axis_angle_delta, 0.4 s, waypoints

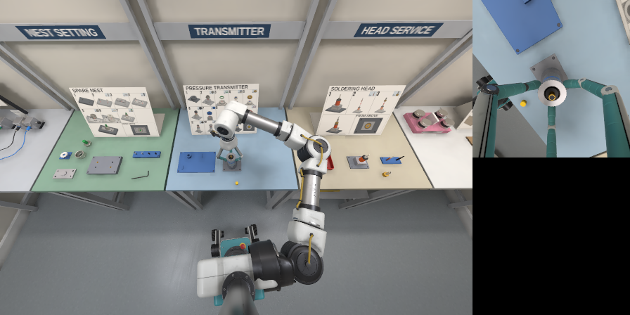R 536 -28 966, 0 -3 -100, 41 -91 3, 46, tips 0 -28 199, 26 16 199, -26 16 199. Base. Camera 130 -14 1778, 44 -5 -90, -11 -99 0

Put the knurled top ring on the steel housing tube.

position: 0.3 0.1 -0.2; rotation: 0.00 0.00 -1.00 61.7; gripper: 3.1; thumb: 0.0 1.1 -0.2; index: -1.9 -0.9 -0.5; middle: 1.9 -1.0 -0.6
base: 0.0 0.1 0.0
